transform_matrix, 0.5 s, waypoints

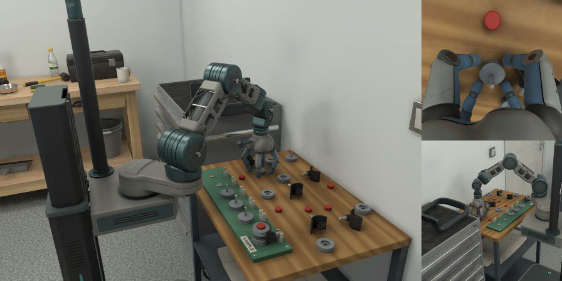R 552 127 19, 0 0 -100, 56 83 0, 62, tips 0 -40 157, 40 0 158, 0 41 158, -40 0 157. Base. Camera -38 -1086 714, 28 88 -39, 95 -31 -3
matrix: -0.826 0.563 -0.003 0.552 0.563 0.826 -0.001 0.127 0.002 -0.002 -1.000 0.019; gripper: 0.062; thumb: 0.000 -0.040 0.157; index: 0.040 0.000 0.158; middle: 0.000 0.041 0.158; ring: -0.040 0.000 0.157
base: 0.000 0.000 0.000

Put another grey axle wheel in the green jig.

matrix: -0.826 0.563 -0.002 0.552 0.563 0.826 0.000 0.127 0.002 -0.002 -1.000 0.019; gripper: 0.047; thumb: 0.000 -0.032 0.157; index: 0.032 0.000 0.158; middle: 0.000 0.032 0.157; ring: -0.032 0.000 0.157
